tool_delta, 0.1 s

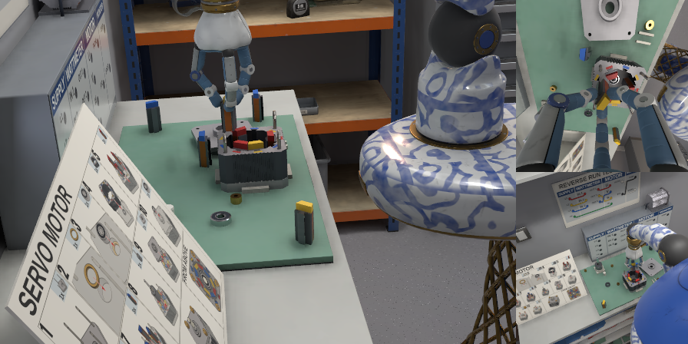R -72 436 1188, 0 100 0, 96 0 -29, 16, tips 0 -15 146, 14 8 146, -14 8 146. Base. Camera 583, -2 43 90, 100 5 0

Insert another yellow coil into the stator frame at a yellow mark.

R500500503500500501485t500515492i480489488m521487487
